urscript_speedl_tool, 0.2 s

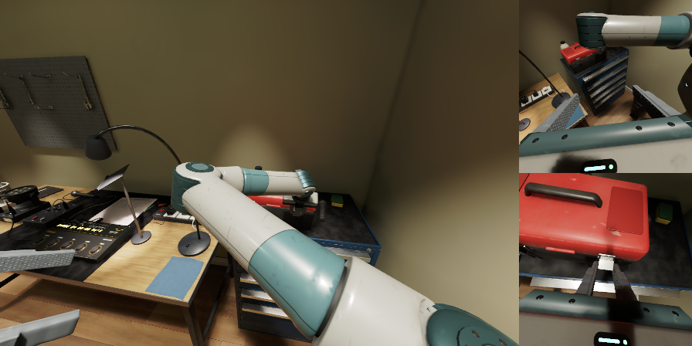R 172 478 653, 11 83 55, 98 1 -20, 34. L -281 248 162, 59 54 60, 72 -3 -69, 128. Camera 1506, 0 40 92, 100 0 0

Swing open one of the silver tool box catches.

speedl(in_tool([-0.073, -0.001, 0.016, 0.00, 0.00, 0.00]), a=5) # right
rq_move(195) # right
speedl(in_tool([-0.002, 0.001, -0.004, 0.00, 0.00, 0.00]), a=5) # left
rq_move(0) # left
